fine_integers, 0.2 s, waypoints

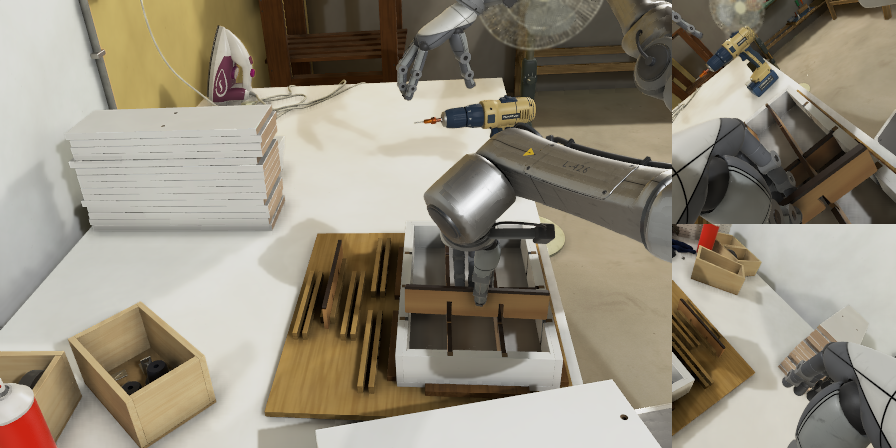R 463 -370 269, 0 0 -100, 100 0 0, 104, tips 9 -10 133, 25 112 135, 7 113 135, -11 113 131. L 531 58 120, 0 0 -100, 35 94 0, 1, tips 17 -41 134, 25 -58 136, 7 -58 135, -12 -57 131. Base. Camera 790 760 676, -8 -86 -51, -99 15 -9
46287,-37047,26866,-22197,-22208,-17,10370,876,-997,13307,2489,11224,13492,652,11268,13534,-1139,11308,13135,53101,5823,11958,-5549,-30879,-34,117,1696,-4083,13395,2485,-5807,13577,670,-5834,13498,-1161,-5739,13115,0,0,0

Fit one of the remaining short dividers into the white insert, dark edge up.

46221,-37075,26873,-22204,-22221,-20,10370,876,-995,13308,2490,11222,13493,653,11266,13535,-1139,11306,13135,53201,5643,11495,-5324,-30778,37,0,1795,-5676,12798,2320,-4884,13219,625,-5478,13287,-1134,-5474,13056,-28,25,3
